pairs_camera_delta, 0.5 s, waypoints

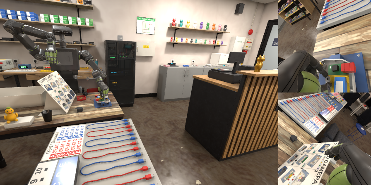R -715 -263 1105, -4 95 32, 41 31 -86, 96, tips 15 -12 123, 21 106 124, 4 106 125, -13 107 122, -28 104 102. L -335 40 1197, -4 95 32, -77 -24 59, 4, tips 14 -34 124, 15 -62 125, 7 -43 73, -9 -40 66, -22 -39 59. Base. Camera 1244, 4 -95 -32

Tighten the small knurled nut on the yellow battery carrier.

R: position x=+0 y=+0 z=+0 rotation rx=+0.0 ry=+0.0 rz=-0.1 | L: position x=+2 y=+2 z=-2 rotation rx=-0.9 ry=+36.4 rz=+12.4 grip=-3 thumb thumb_x=+1 thumb_y=-3 thumb_z=-1 index index_x=+1 index_y=+5 index_z=-2 middle middle_x=+0 middle_y=+0 middle_z=+0 ring ring_x=+0 ring_y=+0 ring_z=+0 little little_x=+0 little_y=+0 little_z=+0 | base forward=+0 left=+0 turn_left=+0.0
